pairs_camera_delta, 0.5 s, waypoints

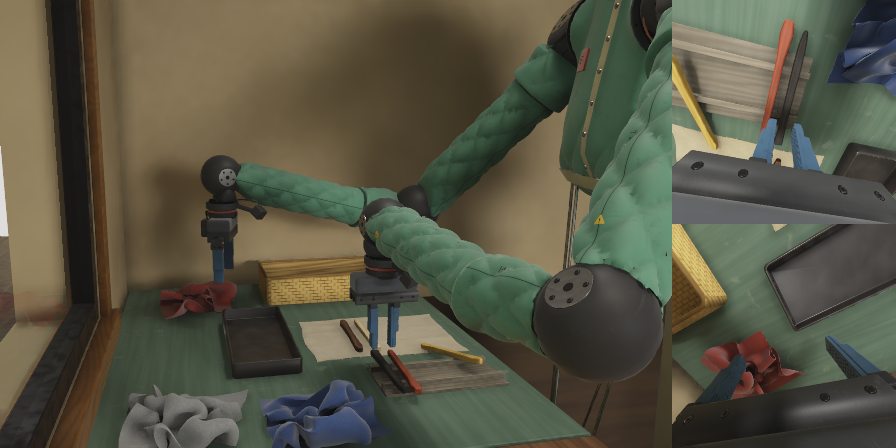R -245 101 1401, -1 98 18, -1 18 -98, 110. L 82 204 1125, -1 98 18, -97 3 -23, 22. Base. Camera 467, 1 -98 -18

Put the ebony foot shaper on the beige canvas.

R: position x=+0 y=+0 z=+0 | L: position x=+3 y=+19 z=-21 rotation rx=+0.5 ry=+0.5 rz=+0.0 | base forward=+0 left=+0 turn_left=+0.0
